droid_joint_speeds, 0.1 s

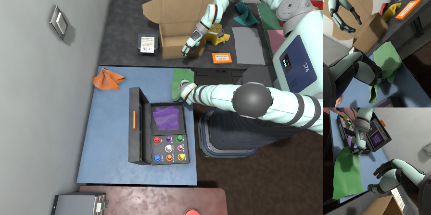R joints 44 79 -45 128 74 -56 46, 442 -214 162, 7 5 -100, 82 57 9, 28, tips 13 19 105, 18 60 105, 3 59 105. L joints 112 19 -136 86 52 16 50, 465 -51 63, 1 -4 -100, -14 99 -4, 0, tips 13 -23 104, 17 -36 103, 4 -35 104. Torso joints 265. Base. Camera 600 379 870, -2 -39 -92, -100 1 2

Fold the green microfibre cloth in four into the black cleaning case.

[0.00, 0.00, 0.00, 0.00, 0.00, 0.00, 0.00, 0.65, 0.000, 0.000, 0.000, 0.000, 0.000, 0.000, 0.000, 0.000, 0.000, 0.27, -0.03, -0.11, 0.04, -0.04, 0.17, 0.18, 1.00, 0.000, 0.000, 0.000, 0.000, 0.000, 0.000, 0.000, 0.000, 0.000, 0.000, 0.000, 0.000, 0.00]
